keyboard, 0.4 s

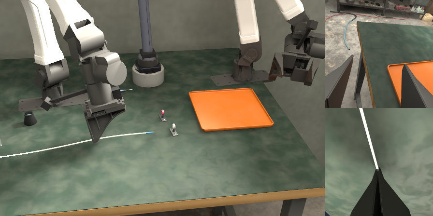R -166 625 826, 21 96 -19, -23 24 94, 0. L 370 525 982, -21 32 -92, -98 -5 20, 75. Camera 642, 0 54 84, 100 -1 0

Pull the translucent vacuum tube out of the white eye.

R> z15
